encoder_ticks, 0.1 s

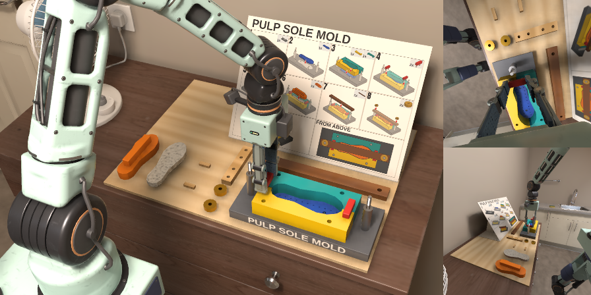R joints 1 24 -28 117 16 42 -127, 413 -173 104, 0 0 -100, 100 -3 0, 43. Torso joints 412. Base. Camera -317 -475 896, 65 36 -67, 42 -90 -8
2057,2325,1734,3382,2235,2529,605,43,412,0,0,2048

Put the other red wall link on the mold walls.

2060,2331,1737,3384,2238,2522,602,34,412,0,0,2048
